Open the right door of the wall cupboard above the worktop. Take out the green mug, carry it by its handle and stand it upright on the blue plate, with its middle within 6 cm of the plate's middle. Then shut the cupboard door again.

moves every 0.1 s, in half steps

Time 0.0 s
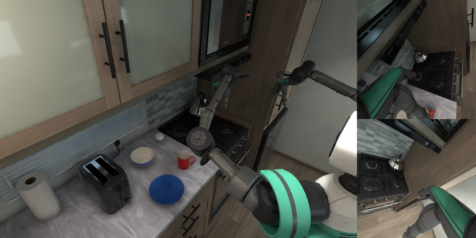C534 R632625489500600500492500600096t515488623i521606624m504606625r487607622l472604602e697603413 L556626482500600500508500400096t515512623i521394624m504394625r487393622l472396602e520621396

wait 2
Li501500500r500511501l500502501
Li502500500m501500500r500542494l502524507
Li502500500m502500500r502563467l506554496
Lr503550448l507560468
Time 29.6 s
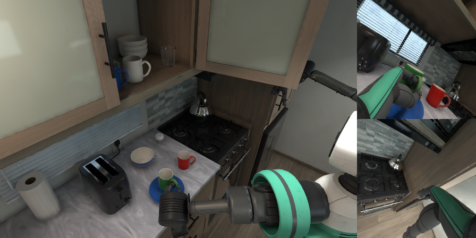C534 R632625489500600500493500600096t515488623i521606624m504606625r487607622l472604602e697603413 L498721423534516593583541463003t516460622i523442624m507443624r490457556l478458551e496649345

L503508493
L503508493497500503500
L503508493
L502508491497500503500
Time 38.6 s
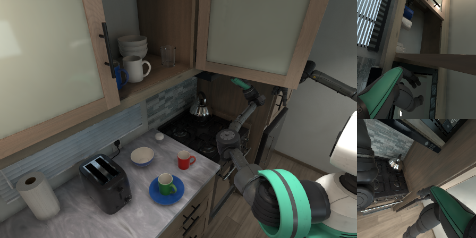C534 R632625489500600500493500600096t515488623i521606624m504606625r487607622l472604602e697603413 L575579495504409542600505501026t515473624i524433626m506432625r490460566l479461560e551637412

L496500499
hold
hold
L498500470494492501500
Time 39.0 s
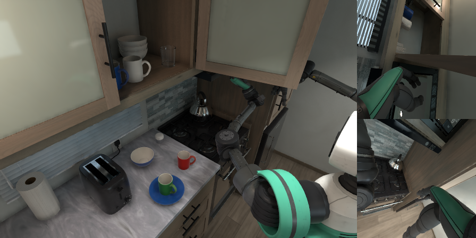C534 R632625489500600500493500600096t515488623i521606624m504606625r487607622l472604602e697603413 L574579495504410543600505501026t515473624i524433626m506432625r490460566l479461560e551637412

L491498441488482501500
L480498418484474499500e429506475
L470498408482470500500e429498473
L458494401480470500500e427512467
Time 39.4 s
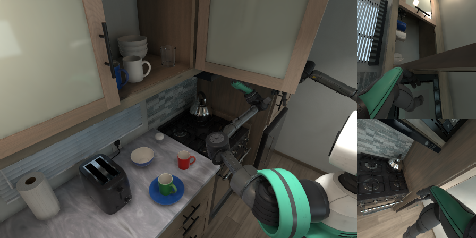C534 R632625490500600499493501600096t515488623i521606624m504606625r487607622l472604602e697603413 L570580481496415553598506517025t515473624i523434626m506432625r490460566l479461560e538638407

L448496403479470498500i501499499e439534466
L440496411481470496500e451554464
L434496422483468496500i500499500e461560463
L424498433482470494500e467558462
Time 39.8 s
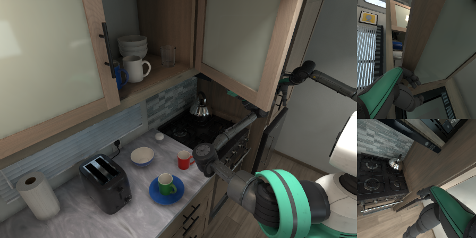C534 R632625489500600500492500600096t515488623i521606624m504606625r487607622l472604602e697603412 L558579463482424563593508536026t515473624i524433625m506432625r490460566l479461560e527648399

L415500441482470494500e471554461
L409498450484472493500e471544461
L405498459486472493500e473534463
L401498468486472491500e474520467
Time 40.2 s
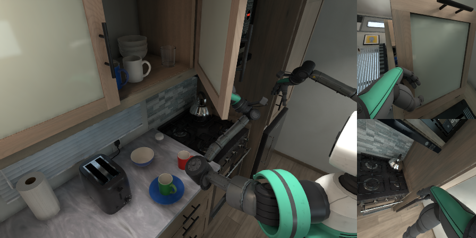C534 R632625489500600500493500600096t515488623i521606624m504606625r487607622l472604602e697603413 L539579452466433567585509552026t515473624i524432625m506433625r490460566l479461560e520657391

L399496479483472489500e471502469
L400498491483470487500e472492475
L400498499482468485500e487496488
L402496511484468485500e505502503
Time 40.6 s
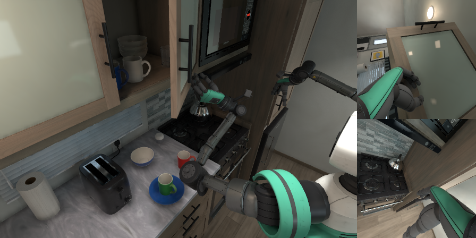C534 R632625489500600500493500600096t515488623i521606624m504606625r487607622l472604602e697603413 L518579450447445565572510568026t515473624i524432625m506433625r490460566l479461560e515657386

L409498522484470485500e509496512
L422498527487474486500
L438500526492480490500
L454498524494486491500
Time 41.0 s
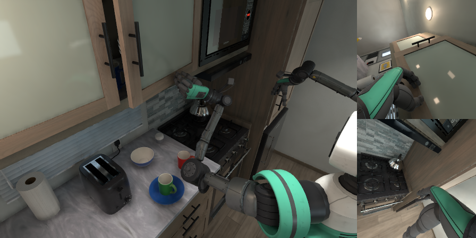C534 R632625489500600500493500600096t515488623i521606624m504606625r487607622l472604602e697603413 L500579454431456557559511580026t515473624i524432625m506432625r490460566l479461560e517655389

L463498520494488493500
L473496516495490495500
L481498514495492495500
L488500509
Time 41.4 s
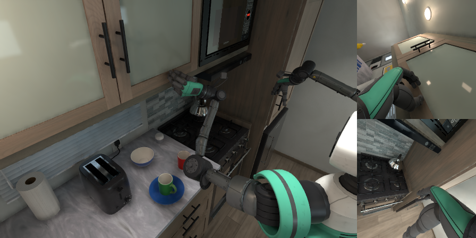C534 R632625489500600500493500600096t515488623i521606624m504606625r487607622l472604602e697603413 L495579458425461554554512584025t516472624i524432625m506432625r490460566l479461560e519653392

L489502506500496498500t499502501
L507512492
L530526477t499503501
L557538459500500500500t500501500e516552490
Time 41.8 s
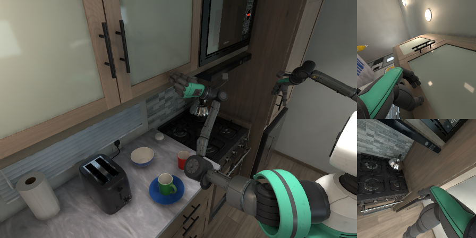C534 R632625489500600500492500600096t515488623i521606624m504606625r487607622l472604602e697603413 L497582456424462553553511584027t515474624i524432625m506432625r490460566l479461560e520654392

L578540446e538574494
L589542438e552584495
L583540441e558578494
L549528463e542552495
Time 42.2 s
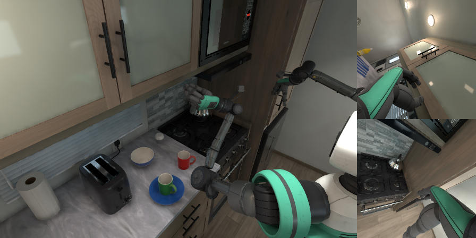C534 R632625489500600500493500600096t515488623i521606624m504606625r487607622l472604602e697603413 L513590444424462553553512584027t515474624i524432625m506432625r490460566l479461560e529670390

L515510486
hold
hold
hold
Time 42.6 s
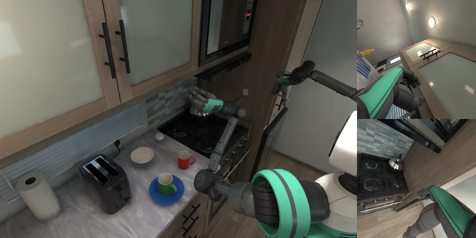C534 R632625489500600500492500600096t515488623i521606624m504606625r487607622l472604602e697603413 L515592443424462553553511584027t515474624i524432625m506432625r490460566l479461560e531673390

hold
L506498499
L506498499
hold
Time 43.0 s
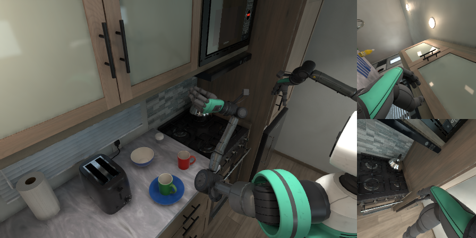C534 R632625489500600500493500600096t515488623i521606624m504606625r487607622l472604602e697603413 L516591443424462553553511584027t515474624i524432625m506432625r490460566l479461560e531673390

hold
hold
hold
hold
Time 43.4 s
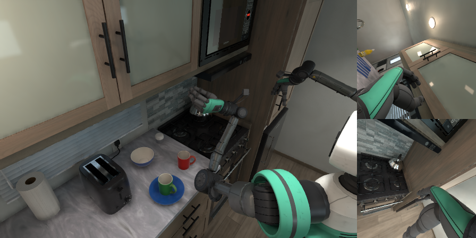C534 R632625489500600500493500600096t515488623i521606624m504606625r487607622l472604602e697603413 L516591443424462553553511584027t515474624i524432625m506432625r490460566l479461560e531673390

hold
hold
hold
hold
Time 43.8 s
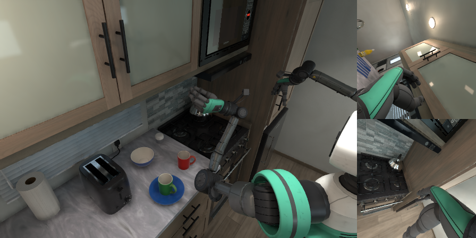C534 R632625489500600500493500600096t515488623i521606624m504606625r487607622l472604602e697603413 L516591443424462553553511584027t515474624i524432625m506432625r490460566l479461560e531673390

hold
hold
hold
hold
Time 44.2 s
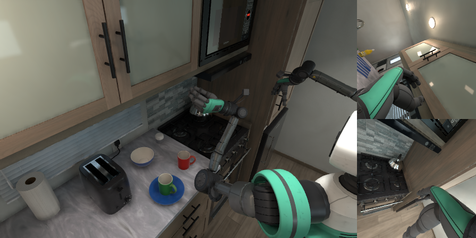C534 R632625489500600500493500600096t515488623i521606624m504606625r487607622l472604602e697603413 L516591443424462553553511584027t515474624i524432625m506432625r490460566l479461560e531673390

done
